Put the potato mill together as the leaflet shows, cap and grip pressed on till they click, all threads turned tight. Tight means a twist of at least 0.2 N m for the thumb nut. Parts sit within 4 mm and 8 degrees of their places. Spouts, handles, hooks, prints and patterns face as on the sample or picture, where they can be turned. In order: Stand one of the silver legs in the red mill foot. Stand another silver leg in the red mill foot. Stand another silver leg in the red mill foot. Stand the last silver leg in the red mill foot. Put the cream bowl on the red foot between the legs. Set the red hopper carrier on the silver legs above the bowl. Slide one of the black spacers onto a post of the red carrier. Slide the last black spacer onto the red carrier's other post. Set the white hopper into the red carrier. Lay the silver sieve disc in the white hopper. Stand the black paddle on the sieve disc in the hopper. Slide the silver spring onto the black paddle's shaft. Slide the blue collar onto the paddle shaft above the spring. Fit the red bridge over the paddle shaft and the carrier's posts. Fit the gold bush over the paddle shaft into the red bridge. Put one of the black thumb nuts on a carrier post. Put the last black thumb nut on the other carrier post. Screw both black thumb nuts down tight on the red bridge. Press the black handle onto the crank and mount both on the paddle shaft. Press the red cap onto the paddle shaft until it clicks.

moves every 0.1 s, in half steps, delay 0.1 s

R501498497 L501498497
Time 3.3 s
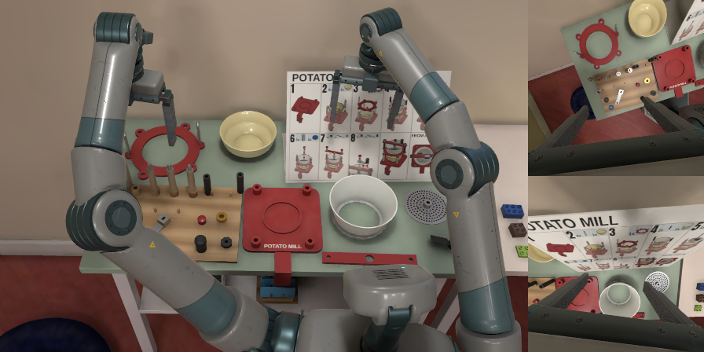C550 R564732491500600500598500482128e600695420 L438714458500600500598500481128e437687383

hold
Re508510512
R503500497e514512516
Re520514519
Re515516519
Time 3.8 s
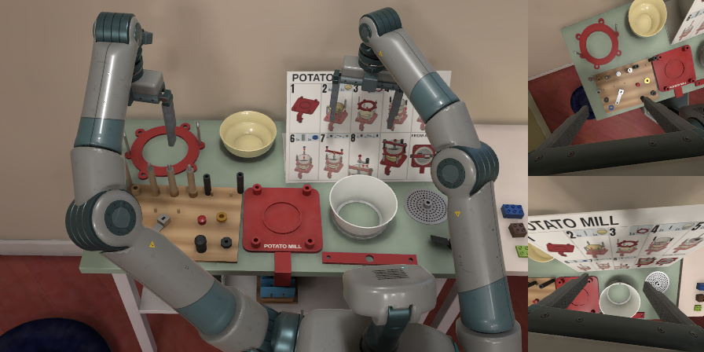C550 R564732491500600500598500482128e602696421 L438714458500600500598500482128e437687383

hold
hold
hold
hold
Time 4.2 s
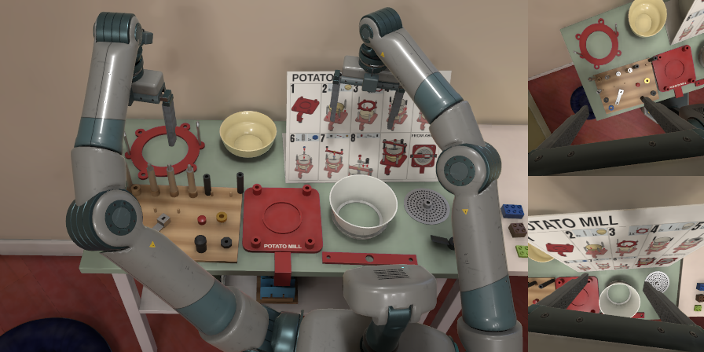C550 R564732491500600500598500482128e604697423 L438714458500600500598500482128e437687383

hold
B494499507
B482497523
B469495539
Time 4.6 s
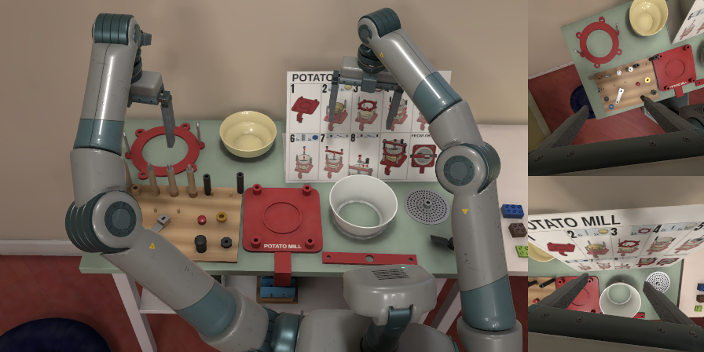C550 R562733491500600499599500483128e604697423 L436714455500600499599500483128e437687382

B462494547
B464494543
B475496530
hold
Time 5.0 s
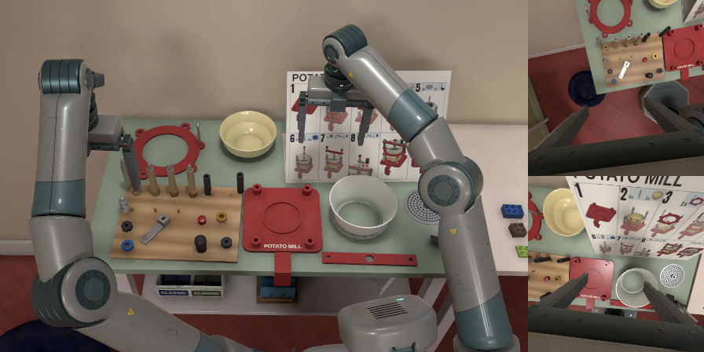C550 R542731472500600501600500496128e593697413 L422713421500600501600500496128e433687351

hold
hold
hold
hold
